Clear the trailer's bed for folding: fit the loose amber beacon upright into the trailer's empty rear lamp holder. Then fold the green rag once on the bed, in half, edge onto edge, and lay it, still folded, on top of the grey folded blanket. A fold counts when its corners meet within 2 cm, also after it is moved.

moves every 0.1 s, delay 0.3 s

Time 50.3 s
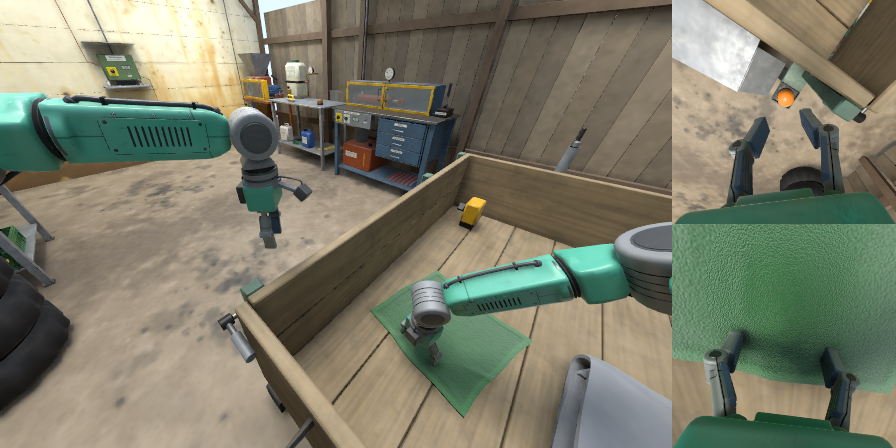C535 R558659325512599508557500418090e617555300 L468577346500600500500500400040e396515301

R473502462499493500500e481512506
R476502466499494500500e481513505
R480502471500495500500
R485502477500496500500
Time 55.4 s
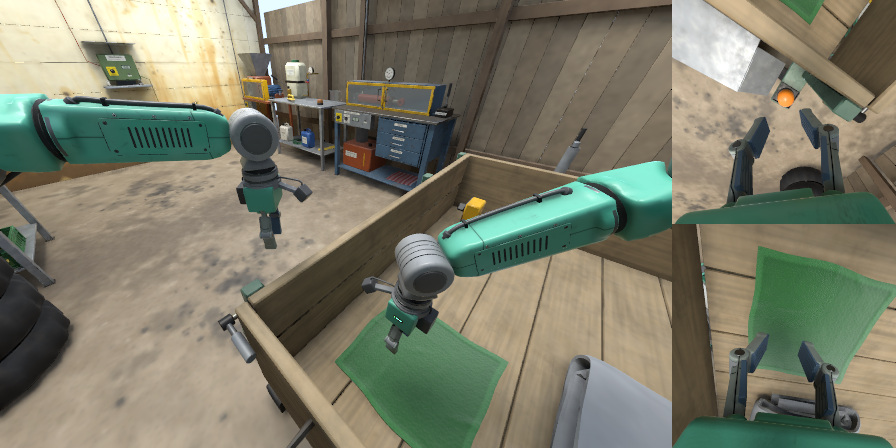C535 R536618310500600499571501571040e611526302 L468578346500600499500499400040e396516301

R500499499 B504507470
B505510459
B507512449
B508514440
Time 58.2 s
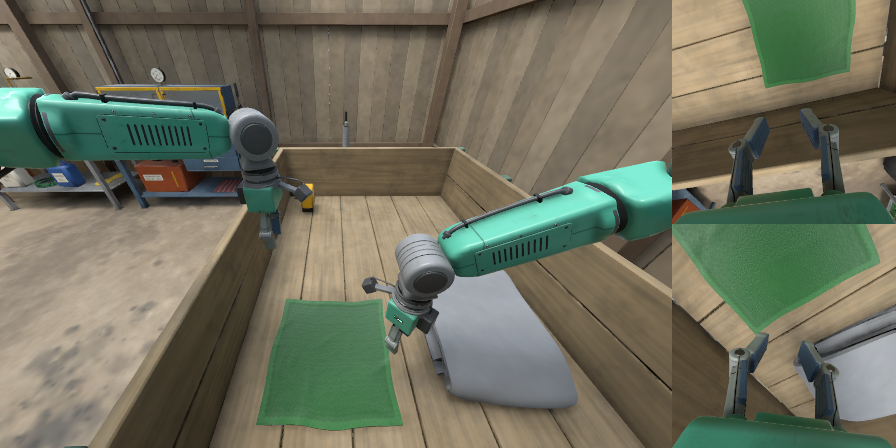C535 R536618310500600499571501571040e612525302 L468578346500600499500499400040e397512300

Le522472491
Le524474491
Le525475491
Le521482493
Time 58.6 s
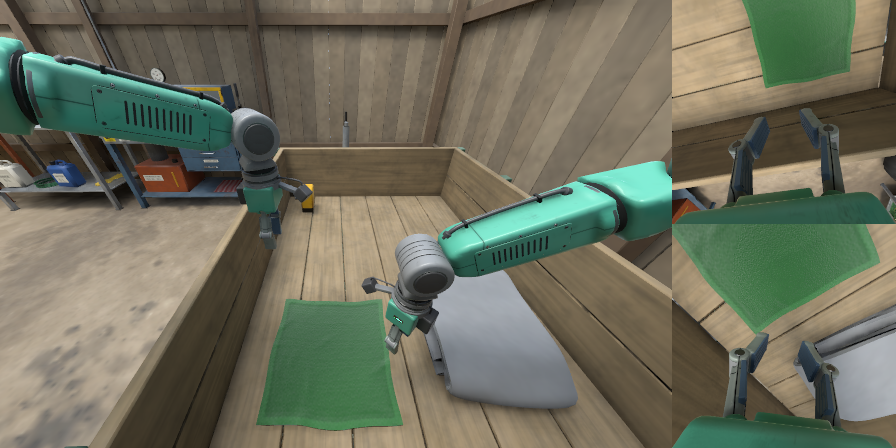C535 R536618310500600499571501571040e611526302 L468578346500600499500499400040e404498296

hold
hold
hold
R500503508500496500500 L499510502
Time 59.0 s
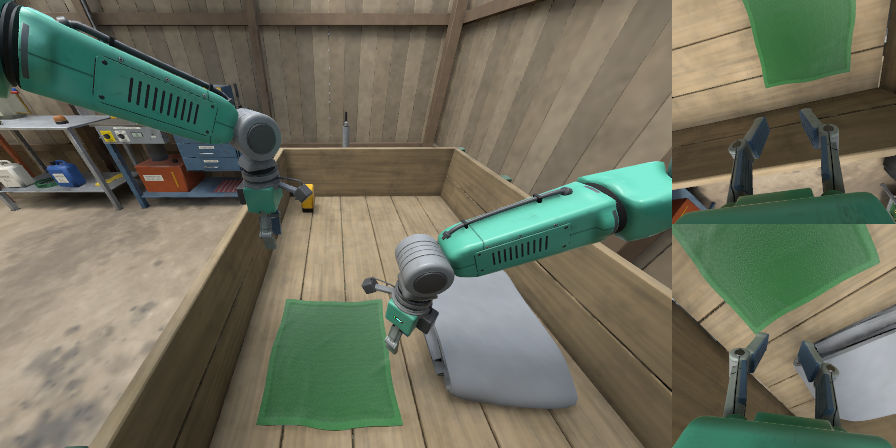C535 R536618310500600499571501571040e611526302 L468578346500600500500500400040e413487292

R500508518499492500500 L499523505499500500500
R500514528498488501500 L498536509498500500500
R500517534498486501500e493519506 L498543512498500500500
R500519537499484501500e490522507 L498548512498500500500
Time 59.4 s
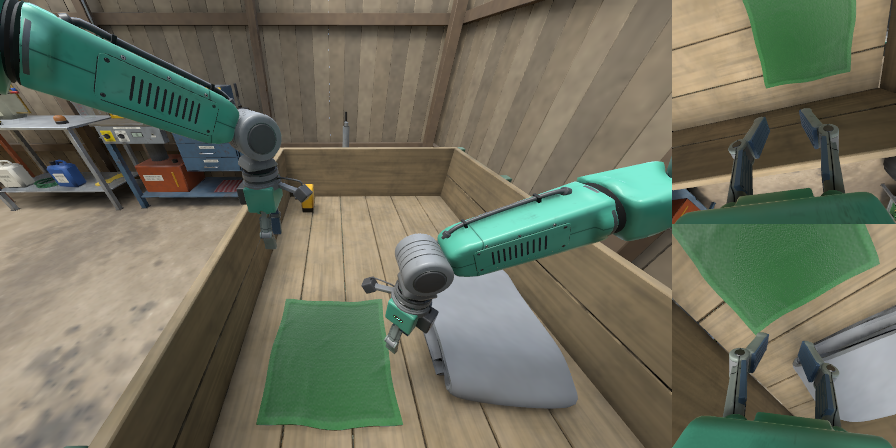C535 R536619312499600499569501572040e611526302 L468579347500600500500500400040e413488293

R500519540499483501500e488522507 L498550512498500500500
R500519541499482501500e486523507 L497551512
R500519541499482501500 L498551513499500500500
R500520541499482501500 L498552512498500500500
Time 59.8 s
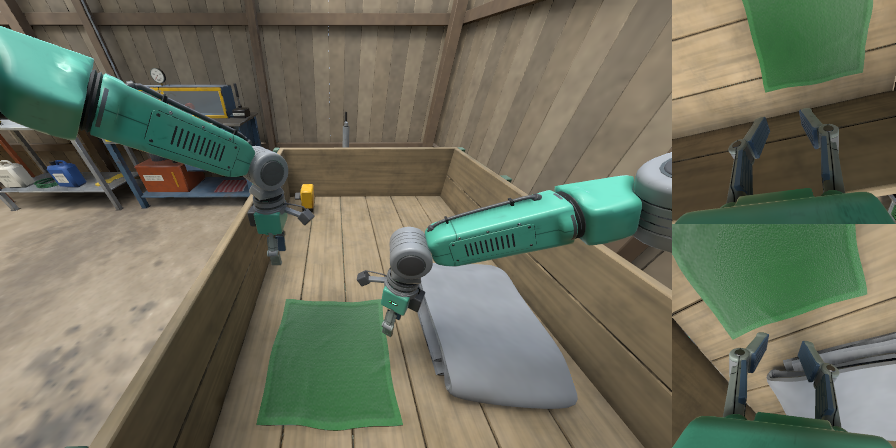C535 R536626326499600496553504584040e608533304 L467598351500600496500496400040e417499300

R500520541499482501500e475527507 L498552512
R499520540499482501500e473531506 L498551513499500499500
R500520537499484501500 L498549512499500500500
R500521529499487501500 L498544508499500500500
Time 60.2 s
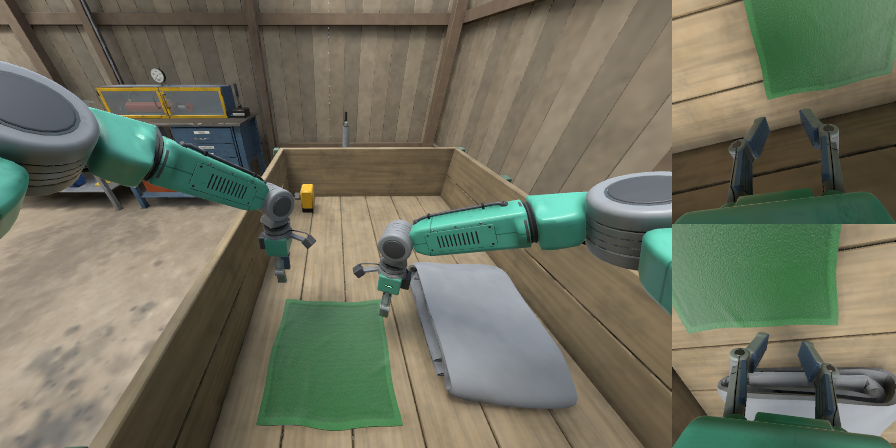C535 R536635344499600492529508595040e601542307 L466621357500600492500492400040e422517308

R500522520500491500500 L499537506
R499523512501494500500 L500532503500500500500
R499524506 L500529501
R500521502501498500500 L499524500
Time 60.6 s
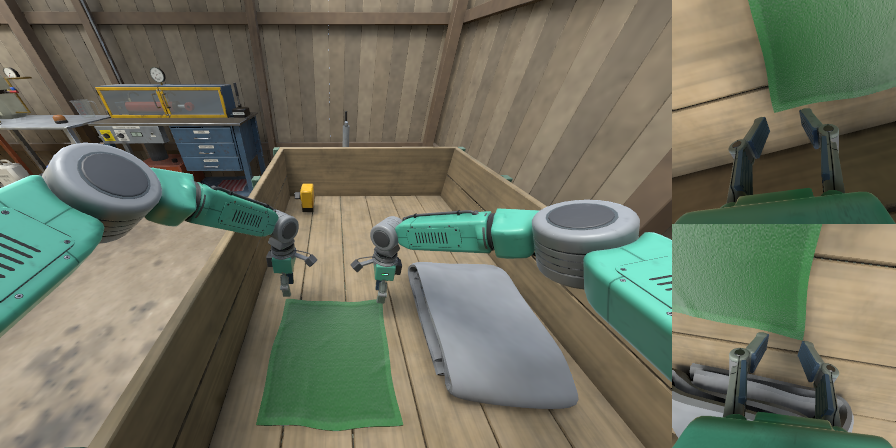C535 R536645359499599489507511599040e589553309 L466642362500599489500489401040e427536312

R500516500 L500517500
R500508499 L500508499
hold
hold
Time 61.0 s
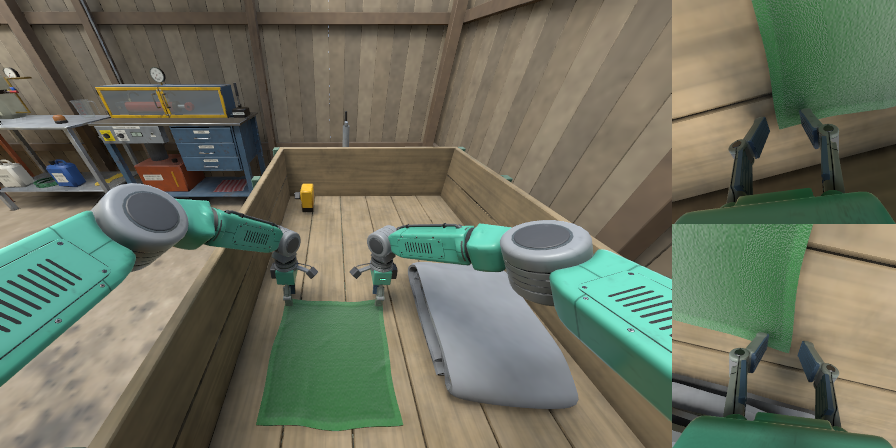C535 R536655363500599489500511599040e582562309 L466656363500599489500489401040e431549312

hold
R500498499
hold
R500497499 L501498499
hold
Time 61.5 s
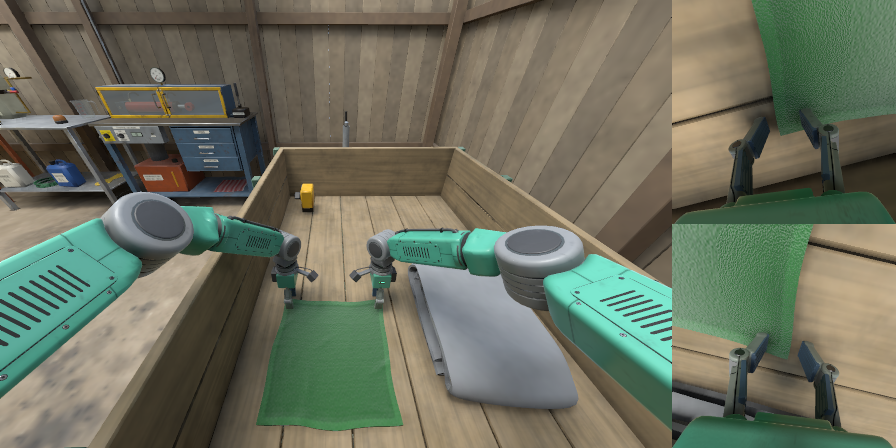C535 R536658363500599489500511599040e581563308 L466658363500599489500489401040e431551312

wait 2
R501499498
R503500497 L500500498
R503502497 L500501498
R501502498 L500501499
R500502498 L499502499
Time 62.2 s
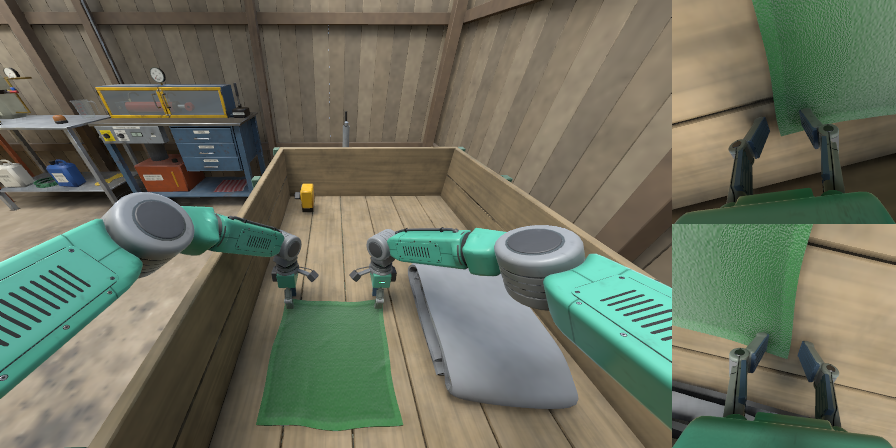C535 R536658363500599489500511599040e581563308 L466658363500599489500489401040e432551312

hold
R500502498
hold
R500502497499500500493 L500502497499500500492
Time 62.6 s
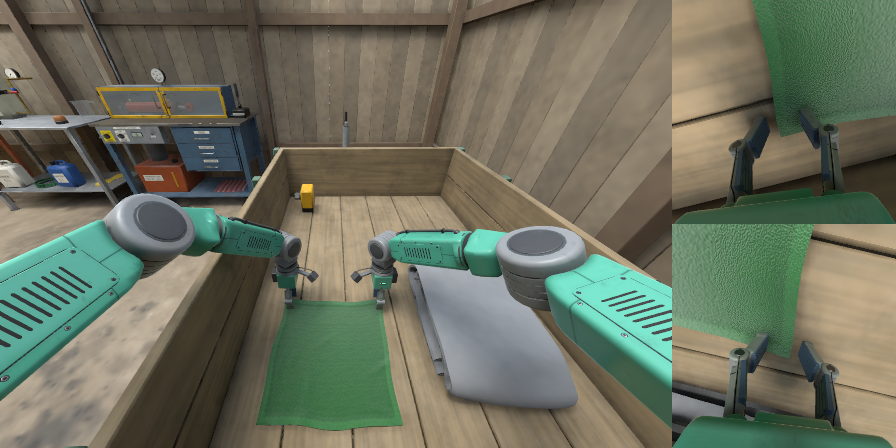C535 R537659363500600490500510600040e582563309 L466659364500599490500490401040e432551312

R500501495 L499502495
R500501493499500500486 L499502493499500500485
R500501492 L499502492
R500501493499500500490 L499502492499500500478
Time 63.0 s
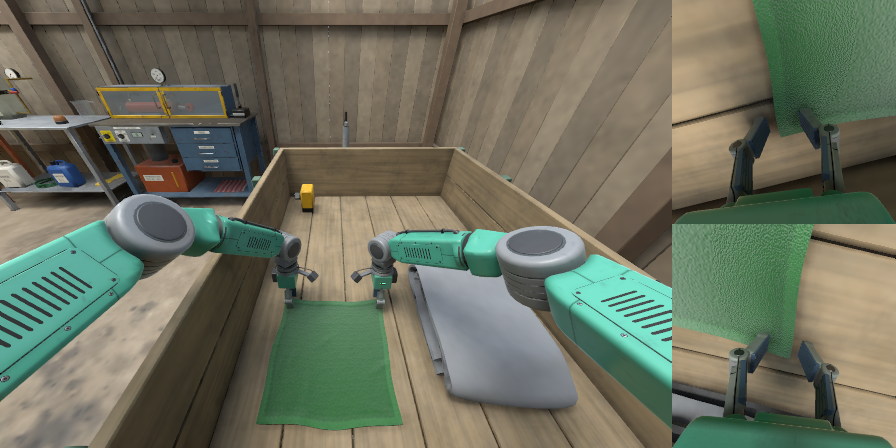C535 R537659363500600490500510600039e582563309 L466659364500599490500490401040e432552312

R500501494499500500490 L500501492
R500500494500500500494 L500501493499500500491
R500501494 L500501493499500500491
R500501494500500500492 L499500494500500500495
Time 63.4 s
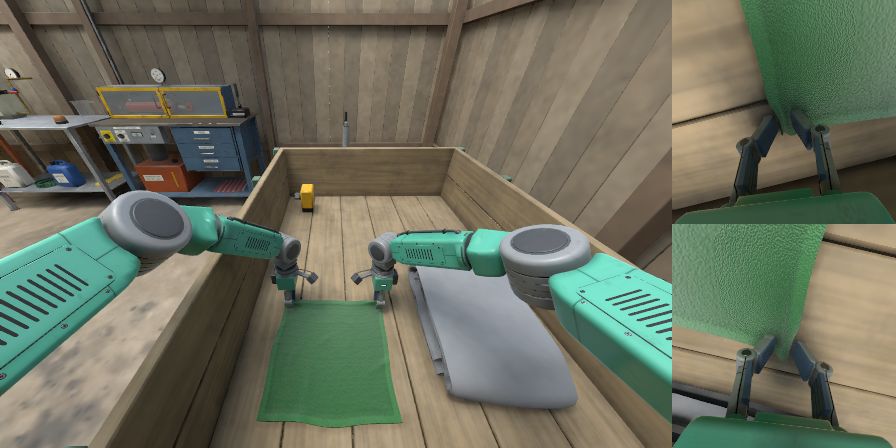C535 R537659361500599490500510599016e583563309 L466659362500600490500490400019e431550312

R500501492 L499501493500500500495
R500500493 L499501493500500500495
R500500496500500500495
hold
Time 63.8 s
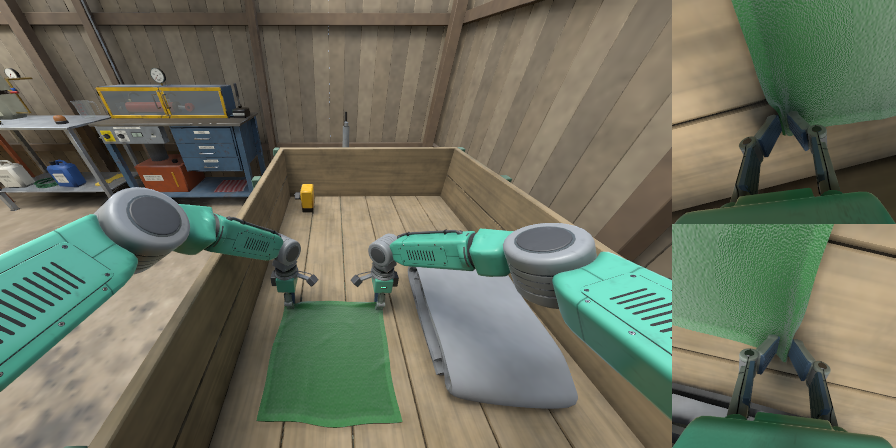C535 R537659359500599490500510599008e585562309 L466659360500599489500489401010e430549312

hold
hold
hold
hold
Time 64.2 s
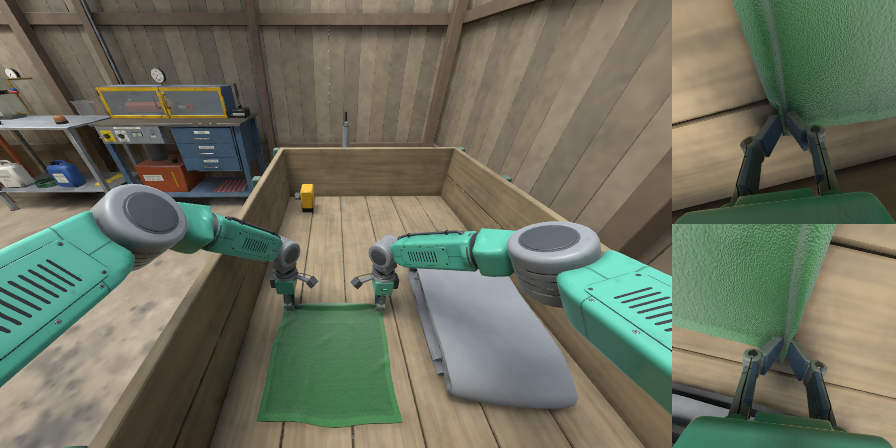C535 R537659358500599490500510599005e586561309 L466659359500599489500489401006e430548312

Le493511499
Le486517498
Le487518498
R501499498 L499499497e489513498
R501492494 L499493493e489502499
R500485490501500500500 L499485489501500500500
